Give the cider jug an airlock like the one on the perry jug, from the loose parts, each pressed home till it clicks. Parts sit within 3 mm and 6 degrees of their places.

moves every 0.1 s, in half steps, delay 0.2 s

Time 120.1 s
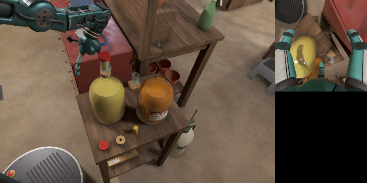C553 R459663406500600500569500572148t500416653i573542653m427542653e433580371

hold
R500502498500494500500t500506500i495497500m505497500
R497506492500484500500t500512500i490494500m510494500
R494516487498474502500t500511500i490494500m510494500
R490524481496464502500t500509500i491495500m509495500
R485532475496454502500t500506500i491495500m509495500
R476544468496448502500t500505500i491495500m509495500
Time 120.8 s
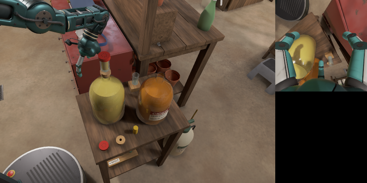C553 R458666403499600499555501583125t500429653i561535653m439535653e432581371

R466552462496444504500t500505500i491495500m509495500
R459558458498442504500t500507500i491495500m509495500
R454558451498440502500t500508500i490494500m510494500
R452556445498440502500t500508500i490494500m510494500
R452552433498442502500t500508500i490494500m510494500
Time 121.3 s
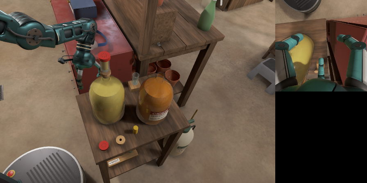C553 R449679394497600496508505600097t500439653i547527653m453527653e419597362

R455544418500444502500t500508500i490494500m510494500
R463534403502446500500t500508500i491495500m509495500
R475526396502450500500t500509500i495497500m505497500
R488520395502454502500t500512500i497498500m503498500
R500514393502460502500t500501499i497498499m503498499
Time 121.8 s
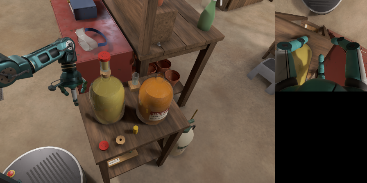C553 R439689372498600495460504591067t500452653i534520653m466520653e401614336

R514510394502464500500t500509498i487492496m513492496
R525510395502466500500t500504500i500500499m500500499
R537508399502470500500t500506499i496498499m504498499
R550506404502474498500t500501501i506504502m494504502
R565504410502476498500
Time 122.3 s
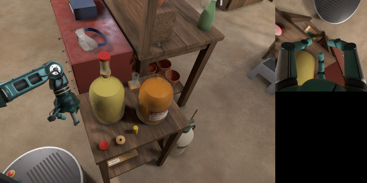C553 R443692345498600496432501574052t500462652i528516651m472516651e388618314

R576504421502478498500
R587504434502480498500
R597504447502482498500
R607502462502482498500
R610502480502484498500
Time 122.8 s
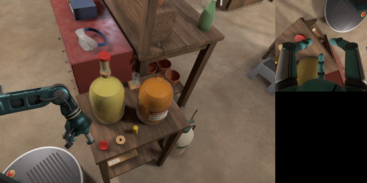C553 R463693325499600498419500559057t500463653i532519653m468519653e389618315

R609500502502484498500
R603500521502486498500
R588500533500488498500
R570500537500490500500
R550498533502492500500
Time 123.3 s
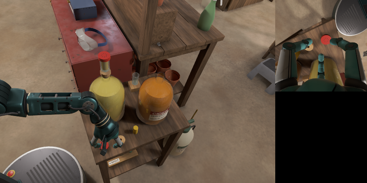C553 R487694325499600500412500548058t500463653i532519653m468519653e408616319

R533498525502494498500
R518498514
hold
R502500502
R500500500500500500500
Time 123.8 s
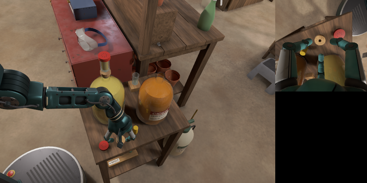C553 R497694331500600500410500543058t500463653i532519653m468519653e422611324

hold
hold
R500502496 B501500501
R499500492 B502500503
R497500488500502500500 B503500507
R494500485 B505500511
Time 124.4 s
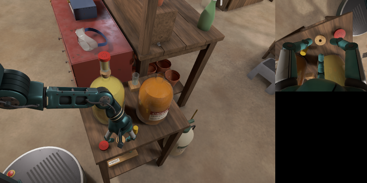C553 R497694331500600500410500543058t500463653i532519653m468519653e422611324

R494500481500502500500 B507500515
R493500473500504500500 B509500517
R492500467500506500500 B510500520
R491502459500506500500 B511500521
R493500454500506500500 B511500523
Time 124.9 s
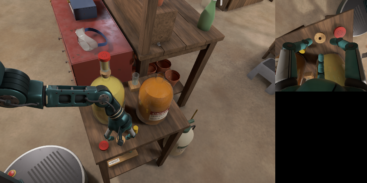C553 R496694333500600500409500541058t500463653i532519653m468519653e421612326

R493500451500508500500 B512500523
R494500448500508500500 B512500524
R494500446498508500500 B512500523
R494500448498508500500 B511500522
R496500448500510500500 B510500520
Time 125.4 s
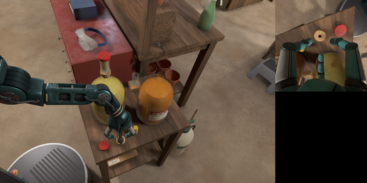C553 R496694335500600500408500540058t500463653i532519653m468519653e419614330

R497500452500508500500 B509500518
R497500456500508500500 B508500515
R498500464500506500500 B506500512
R501500470500506500500 B504500509
R501500476498504500500 B502500505
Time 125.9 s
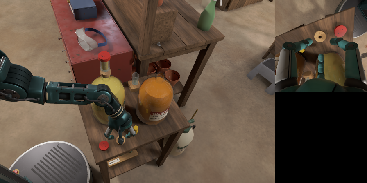C553 R497694334500600500409500541058t500463653i532519653m468519653e419614332

R502500482498504500500
R500498486500504500500
R501498490
R501500494500502500500
hold
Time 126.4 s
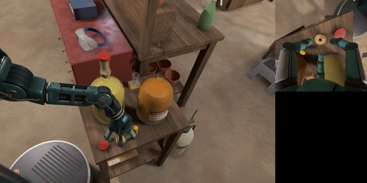C553 R497694331500600500410500543058t500463653i532519653m468519653e419614332

hold
R500512500
R502526500
R504538502
R506540501
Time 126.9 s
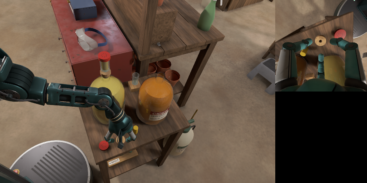C553 R497696331500600500410500544058t500463653i532519653m468519653e421614332

R504538502
R502530500
R498522500
R498512500
R498506500
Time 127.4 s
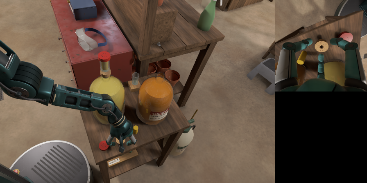C553 R498705331499600500410500544058t500463653i532519653m468519653e426612333

hold
hold
Rt500503500i497498500m503498500
Rt500509500i492496500m508496500
Rt500513500i489494500m511494500
Rt500513500i489494500m511494500
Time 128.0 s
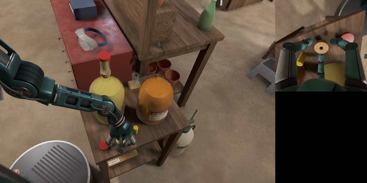C553 R498706331500600500410500544054t500464653i531518653m469518653e428611333

Rt500505498i494497498m506497498
Rt500515493i480489490m520489490
Rt500525486i468482479m532482479
Rt500530484i464479474m536479474
Rt500529484i464479474m536479474
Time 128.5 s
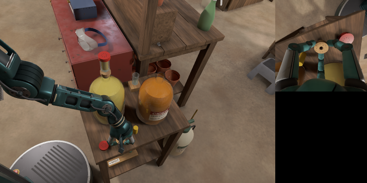C553 R498706331500600500410500544035t500475652i523513652m477513652e428611333

Rt500529484
hold
R500498500
R502488500
R502474500
R508458501
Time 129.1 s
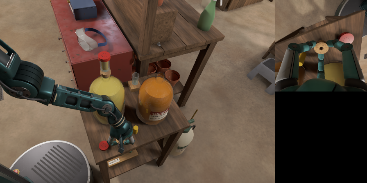C553 R498706331500600500410500544034t500476652i522513652m478513652e427612333

R514442502500496500500
R525426507500494500500
R528414515500492502500
R533406525500490502500
R534404533500486502500
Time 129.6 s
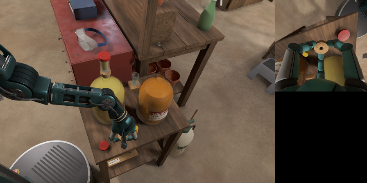C553 R502691332500600500409500541034t500476651i522513652m478513652e423613333

R532406537500486500500
R530406539500486500500
R531406541502486502500
R531406543502486502500
R531406545500484500500
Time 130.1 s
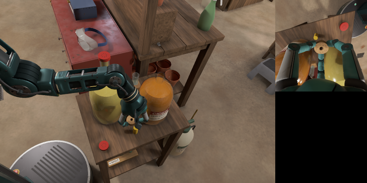C553 R510667341500600500405500530034t500476651i522513652m478513652e429611335

R531408545500484500500
R532412549500484502500
R534412551500484502500
R536414554500484500500
R538420556500484500500
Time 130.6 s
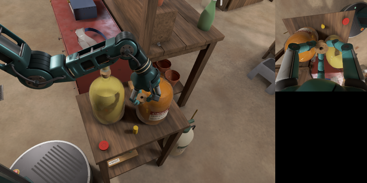C553 R518643353499600500401499517034t500476651i522513652m478513652e441604341

R543432562500484502500
R547444563502484502500
R543466560502486500500
R538482550502488500500
R528492539500492500500
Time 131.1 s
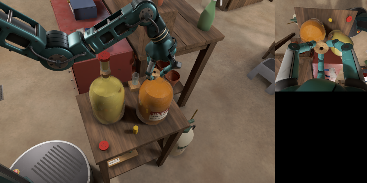C553 R529625368498600500400498502034t500476651i522513652m478513652e455590350

R521496526500494498500
R509500513
hold
R500498500
hold
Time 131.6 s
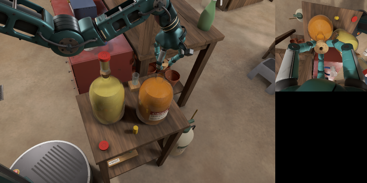C553 R535624375499600500400499496034t500476651i522513652m478513652e458585353

R500500500
R502508500
R504518498
R504526498
R504530498
R502528498
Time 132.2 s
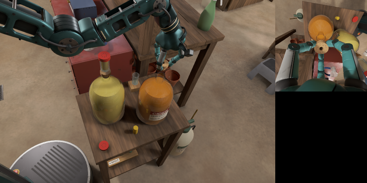C553 R535626375499600500400499496034t500476651i522513652m478513652e458586352

R502526498
R500520500
R500514500
R500510500
R500512500
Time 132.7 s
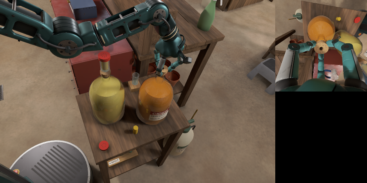C553 R536633375499600500400499496034t500476651i522513652m478513652e457586352

R498516500
R500518500
R500518500
R500518500
R500520500
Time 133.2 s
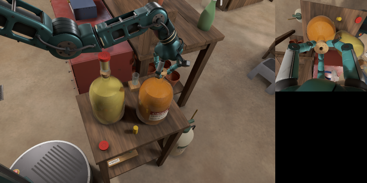C553 R536636375499600500400499496034t500476651i522513652m478513652e457587352

R500520500
R500524500
R500530500
R500534500500500502500
R500538500
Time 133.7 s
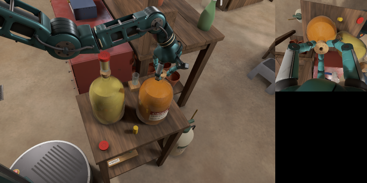C553 R536638375500600501400500496033t500476651i522513651m478513651e457587352

hold
hold
hold
R500522500
R500512500t500522489i471483483m529483483
R500504500t500508497i489494496m511494496
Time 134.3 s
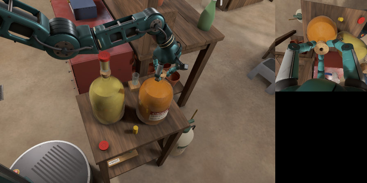C553 R536639375501600501400501496033t500476651i522513651m478513651e457587352

R500498500t500499500i500500501m500500501
R500498500t500499500i501500500m499500500
Rt500499500i501500500m499500500
Rt500499499i501501499m499501499
Rt500497499i503501499m497501499
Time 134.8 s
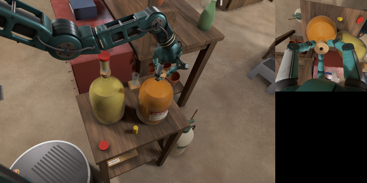C553 R536639375499600501400499496039t500473651i525514652m475514652e457588352

Rt500497499
Rt500497500
Rt500497502i501501501m498501501
R500496500t500494502i504502501m496503501
R500486500t500494501i505503501m495503501
R498474502
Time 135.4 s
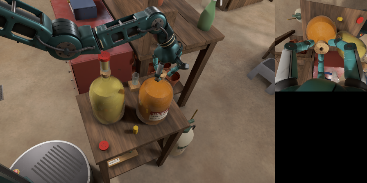C553 R536639375499600501400499496047t500469652i528516652m472516652e457588352

R489462513500498500500
R479458530500494500500t500499500
R462468556498490500500
R448484578496486500500
R442504591496482498500
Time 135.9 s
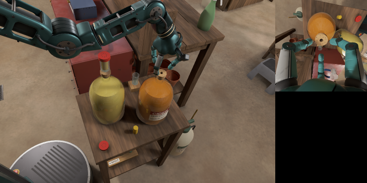C553 R532630381500600501400500493057t500463652i532518652m468518653e455588355

R444520595496480498500
R448530592498482498500
R453532588498482498500t500502500i498499500m502499500
R460530575498484498500t500503500i495497499m505497499
R468522560498486498500t500501500i498499500m501499500
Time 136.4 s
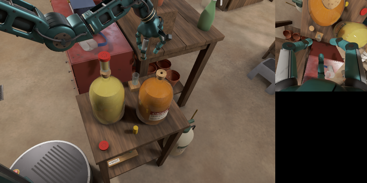C553 R518635404501600497403501476056t500463652i532518652m468518653e447591365

R477516543498490500500t500504499i495497498m506497498
R483512530t500500501i501501500m499501500
R492506517500498500500t500499501i502501501
hold
hold
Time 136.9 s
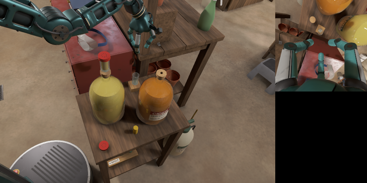C553 R512639415502600495405501469050t500466653i529517652m471517652e444590370

hold
R500504498
R500512500e500512500
R500524500e500526500
R500536500e500540500
R500548500e500546500
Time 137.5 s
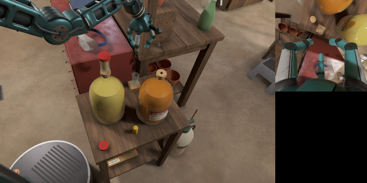C553 R513640415502600496405501469053t500465653i530517653m470517652e444590370

R500558500e498548498
R500554500e498546498
R500546500e500544500
R500544500e500544500
R500542500e500544500
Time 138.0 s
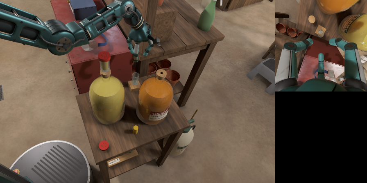C553 R513653415502600496405501469053t500465653i530517653m470517652e444604370

R500546500e500546500
R500544500e500546500
R500544500e500546500
R500546500e500546500
R500546500e500546500
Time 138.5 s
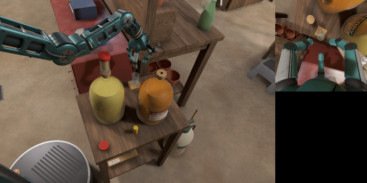C553 R513665415502600496405501469053t500465653i530517653m470517652e444616370

R500544500e500546500
R500542500e500546500
R500536500e500546500
R500526500e500536500
hold
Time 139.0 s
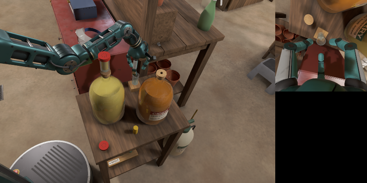C553 R513675415502600496405501469053t500465653i530517653m470517652e444625370

hold
hold
hold
hold
R500518500
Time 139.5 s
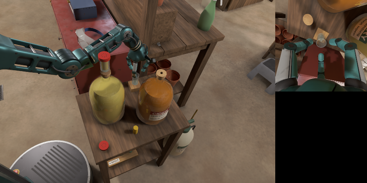C553 R513678415502600496405501469053t500465653i530517653m470517652e444630370

R498536500
R498552498
R500556500
R500552500
R500542500
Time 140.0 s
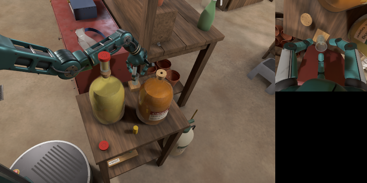C553 R512688415502600495405500469053t500465653i530517653m470517652e444630370

R500530500
R500518500
R500508500
hold
hold
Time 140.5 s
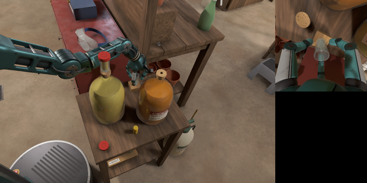C553 R513695415502600496405501469053t500465653i530517653m470517652e444630370

Rt500504500i497498500m502499501
Rt500509500i492496500m506496501
Rt500513500i489494500m510494500
Rt500513500i489494500m511494500
Rt500504498i495497498m505497498
Rt500513493i483490491m517490491
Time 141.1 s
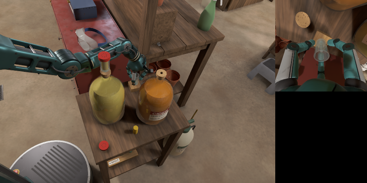C553 R512695415502600496405501469035t500476653i522513653m477513653e444630370

Rt500524486i471483480m530483480
Rt500530483i465480474m536479474
Ri465480474m536479473
Rt500529483
hold
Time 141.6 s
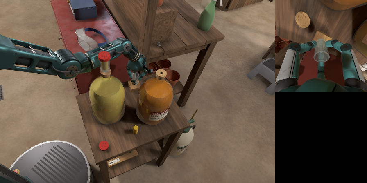C553 R512695415502600496405501469029t500478652i520511651m479512652e444630370

hold
R500488500
R500472500
R498454502
R496440502500504500500i468482476
R493424507498516498500
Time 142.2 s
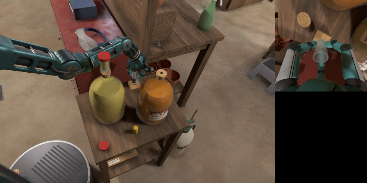C553 R512690415502600496405501469029t500477652i518510650m478513652e443630370

R489414513498526496500i469482478m537478473
R494410515498534496500
R503412508498538498500
R510412503498538500500
R516416498498536500500i470483479m537477473
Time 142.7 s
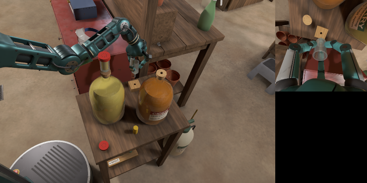C553 R511668417504600494400503492029t500477652i517510650m478513652e444626375

R518416496500538500500m537477473
R519418492500538500500m537477472
R523418485500536500500m537477472
R526416477500536500500m536476472
R530416464500538500500m536476472
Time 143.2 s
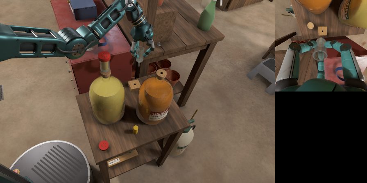C553 R516647415502600493403503525029t500477652i517510650m478513652e451611381

R531416452500538500500m536476472
R532420440502536500500m536476472
R533424432504534500500m536476472
R536430426504534500500t499530483i470483480m536476472
R535438420504534502500t499530483i470483480m536475472
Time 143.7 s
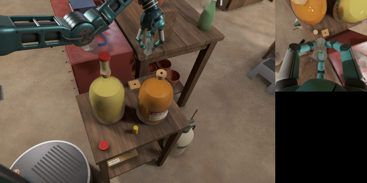C553 R524626403500600495416503555029t500477652i517510650m478513652e461596379

R537450415502534502500t499530483i470483480m536475472
R535464416502530502500t499530483m536475472
R532480424502526500500t499530483i470483480m536475472
R525492437502520500500t499530483i470484480m536475472
R519500454500514500500t499530483i470484480m536475471
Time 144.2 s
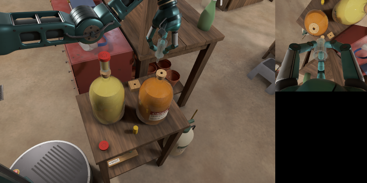C553 R533614382499600499435500576029t500477652i517510650m478513652e470587369

R513502470500510500500t499530483i470484480m536475471
R506502485t499530483i471484480m536475471
Rt499530483i471484480m536475471
Rt499530483i471484481m536475471
Rt499530483i471484481m536474471
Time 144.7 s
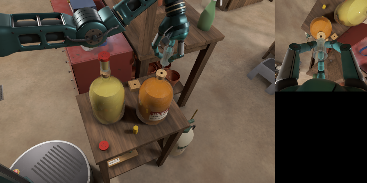C553 R536615375498600499441500581029t500477652i518510650m478513652e472586365

Rt499530483i471484481m536474471
Rt499530483i471484481m536474471
R498506500502500498500t499530483i471484482m536474471
R494514499503500494500t499530483i472485482m536474471
R492518497503500492500t499530483i471485482m536474471
R496516498t499530483i472485482m536474471
R498512500t499530483i472485482m536474471
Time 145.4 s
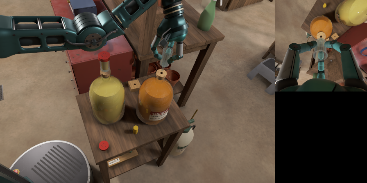C553 R535617374502600501441501581029t500477652i518510651m478513652e471592364

R500512500t499530483i472485482m536474471
R500514500t499530483i472485482m536474471
R500518500t499530483i472485482m536474471
R500520500t499530482i472485482m536474470
R500522500t499530482i472485482m536474470
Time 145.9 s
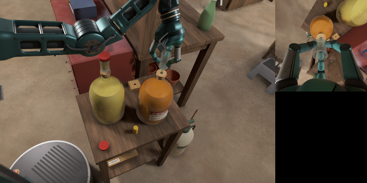C553 R535621374503600501441501581029t500477652i518510651m478513652e470595364

R500524500t499530483i472485483m535473471
R500524500t499530483i473485483m535473470
R500522500t499530483i473485483m535473470
R498522500t499530483i473486483m535473470
R498528500t499530482i473486483m535473470
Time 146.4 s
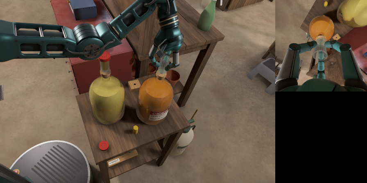C553 R535625374503600501441501581029t500477651i518510651m478513652e469598364

R500532502500500502500t499530483i473486484m535473471
R502532502i468481476m537479474
hold
hold
R500520502
